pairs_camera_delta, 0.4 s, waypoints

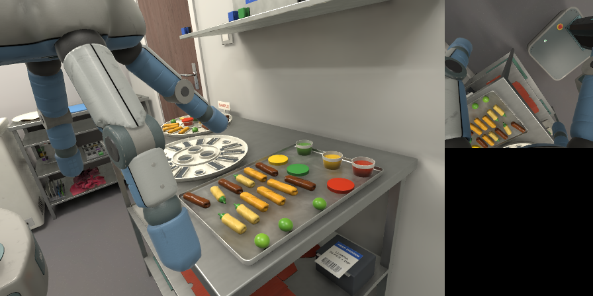R -89 30 192, 14 92 37, -71 -17 69, 160, tips 0 -93 158, 124 0 139, 0 93 158, -124 0 139. Base. Camera 320, -14 -92 -37

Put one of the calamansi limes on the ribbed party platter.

position x=+0 y=+0 z=+0 rotation rx=+0.0 ry=+0.0 rz=+0.0 index index_x=+0 index_y=+0 index_z=-1 ring ring_x=+0 ring_y=+0 ring_z=-1 | base forward=+84 left=-7 turn_left=-10.2
